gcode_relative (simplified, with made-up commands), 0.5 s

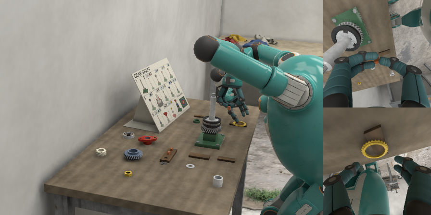R 285 -244 53, -57 9 -82, -28 -96 9, 79, tips 0 -49 145, 12 47 146, -12 47 146. L 302 43 184, -2 20 -98, -93 36 9, 4, tips 0 12 130, 12 -6 130, -12 -11 131. Camera 60 1807 766, 28 -91 -32, -95 -30 3

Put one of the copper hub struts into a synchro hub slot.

T1 G91 G1 X0.0 Y0.0 Z0.0 A0.0 B0.0 C0.0 S79.2
T2 G91 G1 X40.1 Y-73.3 Z-37.3 A1.1 B0.6 C-30.2 S0.0
